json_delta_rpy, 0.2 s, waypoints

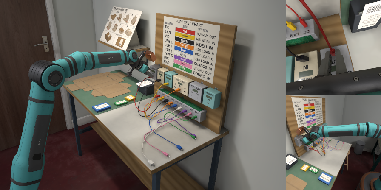R 979 151 201, 72 -7 -70, 10 100 0, 11. Base. Camera -30 -951 781, 58 68 -44, 76 -65 -1

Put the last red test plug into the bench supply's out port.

{"arm": {"position": {"x": 1.3, "y": -0.6, "z": -1.1}, "rotation": {"roll": 0.0, "pitch": -0.1, "yaw": 0.7}, "grip": 0.00}, "base": {"forward": 0.0, "left": -0.4, "turn_left": 0.0}}
